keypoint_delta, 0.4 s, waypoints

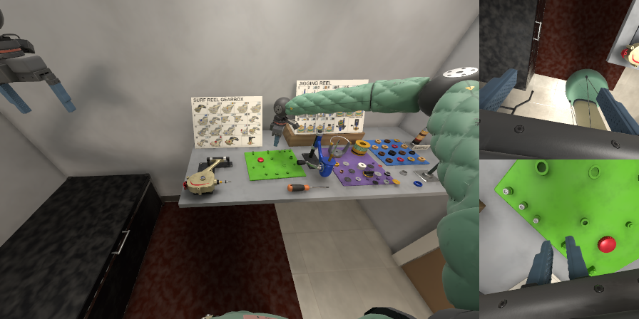R 205 534 750, 0 100 0, -38 0 -92, 19. L -535 193 438, 0 100 0, 100 0 7, 110. Base. Head -4 41. Camera 1425, 0 66 75, 100 0 0

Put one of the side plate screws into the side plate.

R536538524494500502508500498 L500500500500500500500499500 B500500500
